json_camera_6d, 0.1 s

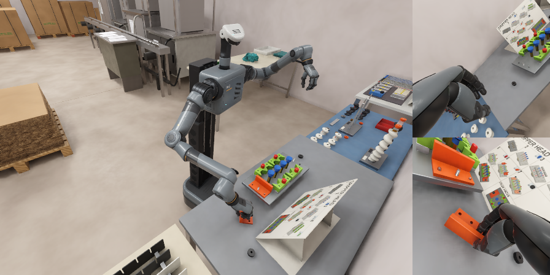R 172 370 933, -2 80 60, 99 8 -7, 9, tips 17 33 124, 25 59 126, 6 59 125, -13 41 66. L 651 -330 1256, -2 80 61, -44 -55 71, 22, tips 17 -27 124, 25 -66 125, 6 -66 124, -13 -40 67. Base. Camera 898, 2 -79 -61
{"right": {"position": [0.172, 0.370, 0.933], "rotation": [0.105, -0.598, 0.795, 0.994, 0.079, -0.072], "gripper": 0.009, "thumb": [0.017, 0.033, 0.124], "index": [0.025, 0.059, 0.126], "middle": [0.006, 0.059, 0.125], "ring": [-0.013, 0.041, 0.066]}, "left": {"position": [0.651, -0.330, 1.256], "rotation": [-0.896, 0.254, -0.365, -0.444, -0.550, 0.708], "gripper": 0.022, "thumb": [0.017, -0.027, 0.124], "index": [0.025, -0.066, 0.125], "middle": [0.006, -0.066, 0.124], "ring": [-0.013, -0.040, 0.067]}, "base": [0.000, 0.000, 0.000]}

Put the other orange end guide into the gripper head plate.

{"right": {"position": [0.172, 0.371, 0.933], "rotation": [0.105, -0.598, 0.794, 0.994, 0.079, -0.071], "gripper": 0.000, "thumb": [0.018, 0.047, 0.119], "index": [0.023, 0.051, 0.123], "middle": [0.006, 0.054, 0.122], "ring": [-0.013, 0.041, 0.066]}, "left": {"position": [0.651, -0.330, 1.256], "rotation": [-0.896, 0.254, -0.365, -0.444, -0.550, 0.707], "gripper": 0.022, "thumb": [0.017, -0.027, 0.124], "index": [0.025, -0.066, 0.125], "middle": [0.006, -0.066, 0.124], "ring": [-0.013, -0.040, 0.067]}, "base": [0.000, 0.000, 0.000]}
